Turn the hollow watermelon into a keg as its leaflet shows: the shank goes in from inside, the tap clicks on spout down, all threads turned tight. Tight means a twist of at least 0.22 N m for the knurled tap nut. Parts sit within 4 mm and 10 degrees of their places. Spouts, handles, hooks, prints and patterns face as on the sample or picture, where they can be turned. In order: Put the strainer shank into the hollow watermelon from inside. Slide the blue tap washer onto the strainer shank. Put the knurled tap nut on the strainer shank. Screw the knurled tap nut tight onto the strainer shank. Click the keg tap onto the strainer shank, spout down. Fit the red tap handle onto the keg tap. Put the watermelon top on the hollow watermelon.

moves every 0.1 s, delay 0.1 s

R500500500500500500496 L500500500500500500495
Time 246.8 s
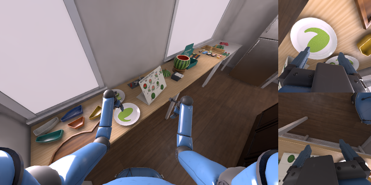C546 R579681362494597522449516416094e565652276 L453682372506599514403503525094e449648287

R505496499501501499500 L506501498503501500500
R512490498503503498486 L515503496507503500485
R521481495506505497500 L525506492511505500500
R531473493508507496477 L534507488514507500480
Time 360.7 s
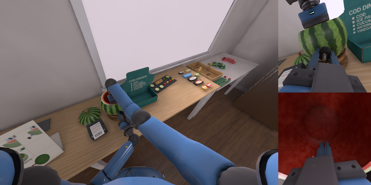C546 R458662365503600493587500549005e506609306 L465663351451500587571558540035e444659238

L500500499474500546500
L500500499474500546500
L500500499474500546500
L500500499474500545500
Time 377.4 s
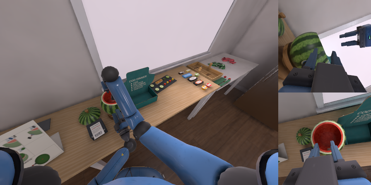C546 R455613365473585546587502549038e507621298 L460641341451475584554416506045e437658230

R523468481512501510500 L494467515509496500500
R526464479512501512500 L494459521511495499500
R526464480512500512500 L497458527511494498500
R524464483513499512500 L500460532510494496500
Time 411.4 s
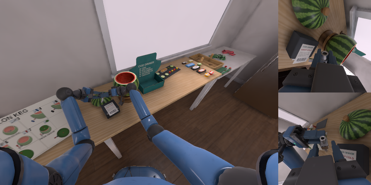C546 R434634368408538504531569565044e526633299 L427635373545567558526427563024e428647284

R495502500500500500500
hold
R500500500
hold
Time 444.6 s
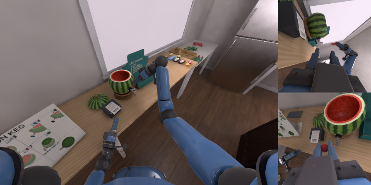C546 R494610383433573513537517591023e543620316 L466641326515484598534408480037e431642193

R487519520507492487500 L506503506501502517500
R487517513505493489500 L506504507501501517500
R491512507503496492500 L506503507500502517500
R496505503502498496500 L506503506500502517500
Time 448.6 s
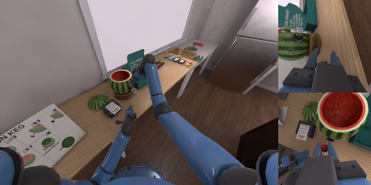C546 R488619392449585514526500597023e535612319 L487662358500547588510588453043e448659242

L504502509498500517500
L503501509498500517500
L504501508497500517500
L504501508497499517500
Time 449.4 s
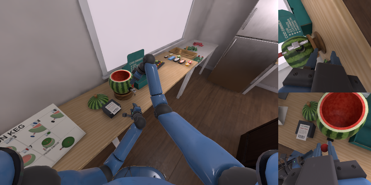C546 R488619392449585514526500597023e535612319 L490664367475547585466578447043e458658256

L504498508497499515500
L504497509497499516500
L503497507497499513500
hold
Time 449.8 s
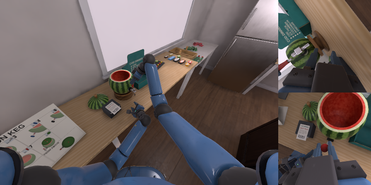C546 R488619392449585514526500597023e535612319 L491663370463543582451566443043e464656262

L501499500500500501500
L500500499
hold
L500499502499499504500
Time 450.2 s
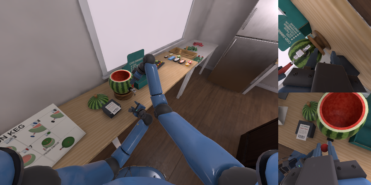C546 R488619392449585514526500597023e535612319 L492663371460542582448563442043e465656263

L502497506498498511500
L504495508497498515500
L504493509496498516500
L504492509496498517500
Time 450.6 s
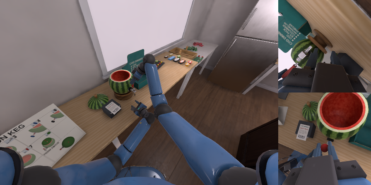C546 R488619392449585514526500597023e535612319 L493662373453538580441553439043e469654267

L504490509496498517500
L503490508497498515500
L503492507497498512500
L503492507497498511500
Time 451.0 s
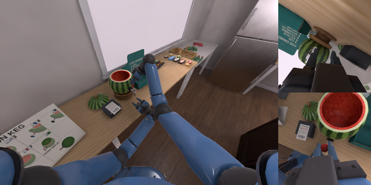C546 R488619392449585514526500597023e535612319 L494658377442529576432533435043e475650273

L503489507498498512500
L503486509498498514500
L503482511497498515500
L504479512497498515500
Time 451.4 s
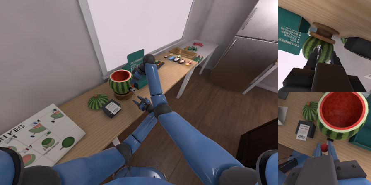C546 R488619392449585514526500597023e535612319 L496653381434520573429517431043e481646279

L504480511498498513500
L502486508499499509500
L501493503
L500498500500500501500
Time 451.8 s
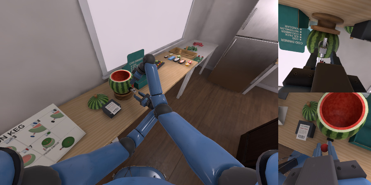C546 R488619392449585514526500597023e535612319 L497645385430509570429501429043e485641284

hold
hold
R504502499 L493501507
R508505499 L486502514500501500466
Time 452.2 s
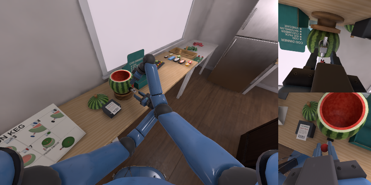C546 R488619392449585514526500597023e535612319 L497645386429509570429500429043e485641285

L484502516
R502501500 L486502514
L492500508
L497500502
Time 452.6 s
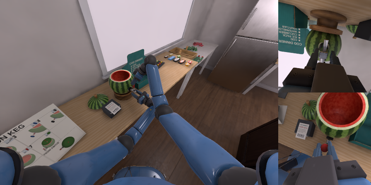C546 R490621392449585514526500597023e537614319 L491646392430509571429500430032e483640287

hold
hold
R499500500
hold
hold
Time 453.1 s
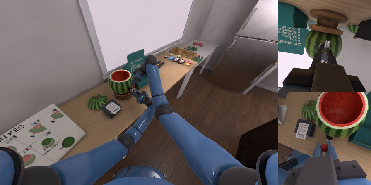C546 R490621392449585514526500597023e537614319 L490646393430508571429500430024e482640288

R498503500500501501500
R498506499
R498506499
R499504500
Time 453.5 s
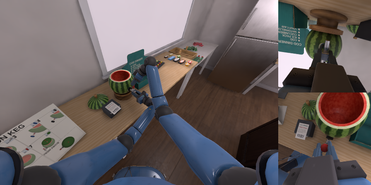C546 R490623392448584514527500596023e537615318 L490646393430508571429500430024e482640288

R499504500 L499499500
R500506500 L499498500
R500509500 L499497500
R499510500 L499496500
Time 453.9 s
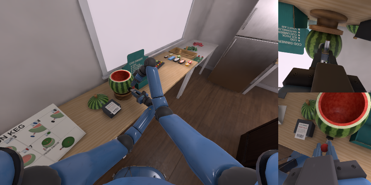C546 R489624392448584514526500596023e537616318 L490646393430509571429500430024e482640288

R499510500 L499495500
R499512500 L499494500
R499512500 L499493500
R499512500 L499492500
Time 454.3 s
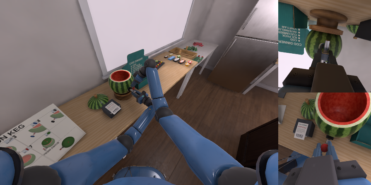C546 R489626392448584514526500596023e537617317 L490646392430509571429500430024e482640287

R500512500 L499491500
R500515500 L499489500
R500516500
R500518500 L500488501
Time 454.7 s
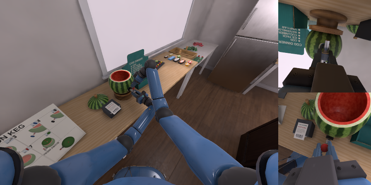C546 R489626392447583515526500596023e537618317 L490646392431509571428499430024e482641287

hold
hold
hold
R500521500 L499486501
R500523499 L499484501
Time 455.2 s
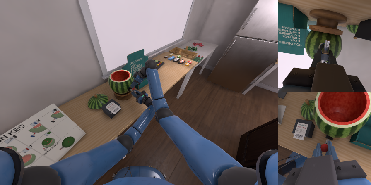C546 R489626392447583515526499597023e537618317 L490646393430509571428499430024e482641287

R500525499 L500483501
R500526499497501497500 L500482501
R500525499
hold
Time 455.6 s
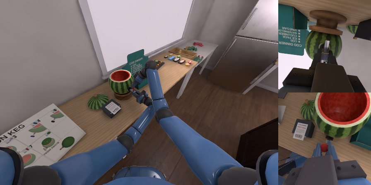C546 R489627392446583516526499597024e538619316 L490646392431511571428498430024e482641287

hold
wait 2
R500513499 L500491501
R500504499497501497519 L500498501504499501520
R499501499 L499500501
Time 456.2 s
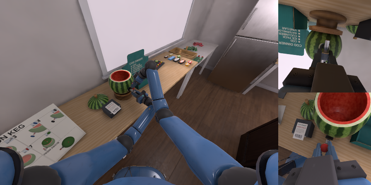C546 R489628392447583515526499596023e537618316 L490646392431511571428498430024e482641287

hold
hold
hold
L500499500
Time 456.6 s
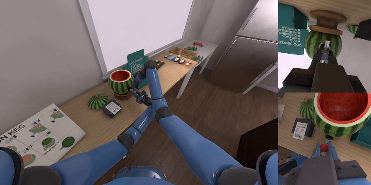C546 R489628392448584515527500596026e537618317 L490646393430510571429499430026e482640287

R501498500 L501499499
R503494499 L505499495
R506490498 L509498490
R510484497 L514498486
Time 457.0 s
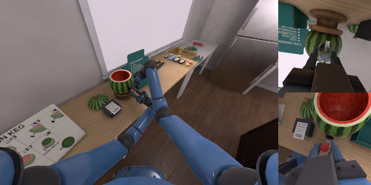C546 R490627392448585514527501596042e537617317 L491646392430508571429500430044e483640287

R513481497 L515498482500499499500
R517486501498502502500 L506502476500499496500
R520493506496504506500 L493507471501499493500
R523503509496505508500 L477510468501497488500
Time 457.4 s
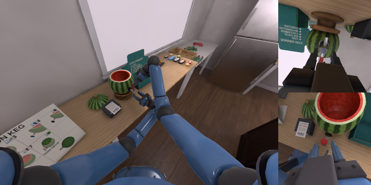C546 R496620392448584514528502596042e540615319 L495646384430510570429502429044e483642283

R525511510496507509500 L464511470501495485503
R525516507497508509500 L457510476501493484500
R525519503499508508500 L457506483500492483500
R525520500501508507500 L459503490500492483500
